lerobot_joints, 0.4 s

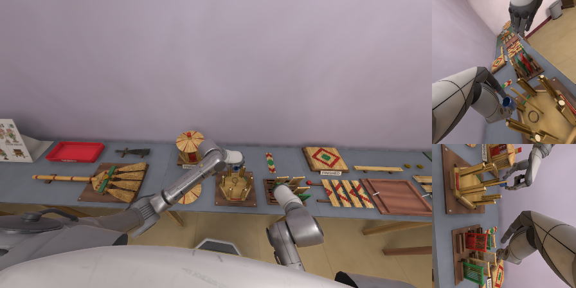R joints -26 14 -28 133 -27 -57 -24, 397 -265 220, 41 -54 -73, 79 61 -1, 6, tips 16 34 134, 17 66 135, 7 47 80, -11 43 71. L joints 17 12 -40 107 35 -66 -26, 524 -42 186, 15 -12 -98, -27 95 -16, 13, tips 15 -29 134, 16 -70 135, 7 -48 68, -11 -47 60. Torso joints 943. Base. Camera 129 9 856, 62 9 -78, 14 -99 0
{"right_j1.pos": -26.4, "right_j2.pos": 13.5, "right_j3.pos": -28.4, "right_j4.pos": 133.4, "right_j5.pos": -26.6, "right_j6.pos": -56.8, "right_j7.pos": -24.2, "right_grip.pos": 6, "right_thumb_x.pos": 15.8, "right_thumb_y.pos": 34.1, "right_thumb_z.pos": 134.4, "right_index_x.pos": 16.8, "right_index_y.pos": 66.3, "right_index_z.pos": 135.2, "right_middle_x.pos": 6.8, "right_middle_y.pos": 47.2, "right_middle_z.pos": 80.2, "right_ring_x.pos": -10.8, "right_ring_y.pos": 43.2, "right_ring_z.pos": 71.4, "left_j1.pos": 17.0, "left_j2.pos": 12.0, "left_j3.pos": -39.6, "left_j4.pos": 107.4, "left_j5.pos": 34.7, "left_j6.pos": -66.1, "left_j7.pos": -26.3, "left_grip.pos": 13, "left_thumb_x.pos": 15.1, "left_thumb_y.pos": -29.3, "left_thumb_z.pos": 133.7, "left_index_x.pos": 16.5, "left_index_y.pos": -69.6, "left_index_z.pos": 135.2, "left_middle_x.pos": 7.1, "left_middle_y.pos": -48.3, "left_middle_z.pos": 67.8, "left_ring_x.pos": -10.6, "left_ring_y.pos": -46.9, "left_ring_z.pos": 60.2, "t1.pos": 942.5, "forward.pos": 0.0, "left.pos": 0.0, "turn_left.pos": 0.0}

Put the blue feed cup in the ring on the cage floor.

{"right_j1.pos": -26.5, "right_j2.pos": 13.6, "right_j3.pos": -28.4, "right_j4.pos": 133.4, "right_j5.pos": -26.5, "right_j6.pos": -56.7, "right_j7.pos": -24.2, "right_grip.pos": 6, "right_thumb_x.pos": 15.5, "right_thumb_y.pos": 34.2, "right_thumb_z.pos": 134.4, "right_index_x.pos": 16.7, "right_index_y.pos": 65.9, "right_index_z.pos": 135.4, "right_middle_x.pos": 6.7, "right_middle_y.pos": 47.3, "right_middle_z.pos": 80.4, "right_ring_x.pos": -10.8, "right_ring_y.pos": 43.2, "right_ring_z.pos": 70.8, "left_j1.pos": 18.7, "left_j2.pos": 12.3, "left_j3.pos": -41.5, "left_j4.pos": 106.0, "left_j5.pos": 35.0, "left_j6.pos": -64.5, "left_j7.pos": -24.8, "left_grip.pos": 0, "left_thumb_x.pos": 14.1, "left_thumb_y.pos": -41.3, "left_thumb_z.pos": 130.7, "left_index_x.pos": 18.5, "left_index_y.pos": -57.1, "left_index_z.pos": 131.3, "left_middle_x.pos": 7.1, "left_middle_y.pos": -48.3, "left_middle_z.pos": 67.8, "left_ring_x.pos": -10.6, "left_ring_y.pos": -46.9, "left_ring_z.pos": 60.2, "t1.pos": 942.7, "forward.pos": 0.1, "left.pos": -0.1, "turn_left.pos": 0.0}
